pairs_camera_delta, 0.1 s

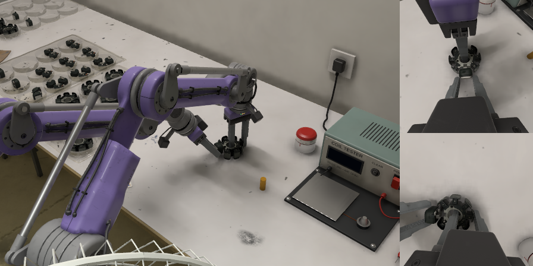R 115 35 1430, 1 79 61, 89 -29 35, 31. L 39 49 1393, 52 49 70, 45 54 -71, 29. Camera 923, -2 -79 -61

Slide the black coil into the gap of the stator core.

R: position x=+0 y=+0 z=+0 grip=-31 | L: position x=+8 y=+1 z=+6 rotation rx=+0.1 ry=+0.2 rz=-0.1 grip=-29
